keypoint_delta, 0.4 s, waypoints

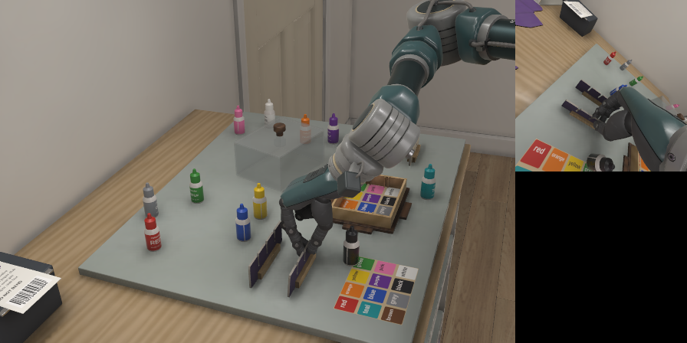R 48 542 744, 0 100 0, -92 0 39, 0, tips 15 38 124, 25 51 126, 6 51 125, -10 41 57, -22 41 52. Base. Camera 596, -2 48 87, 100 5 0

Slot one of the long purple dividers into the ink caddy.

R509469512502499498502500498t502518493i496490496m499491495r499501499l500501499 B500500500
